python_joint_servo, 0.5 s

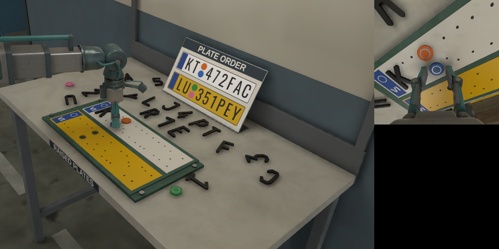R joints 17 87 79 73 0 -87 12, 635 -179 27, 0 0 -100, -49 -87 0, 42. Torso joints 663. Camera -6 -1157 710, 61 60 -51, 73 -68 7
arm.servo_j([0.298, 1.524, 0.079, 0.073, 0.002, -1.521, 0.218])
arm.gripper.move(0.042)
torso.move(0.663)

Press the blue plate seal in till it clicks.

arm.servo_j([0.298, 1.525, 0.079, 0.073, 0.002, -1.523, 0.218])
arm.gripper.move(0.023)
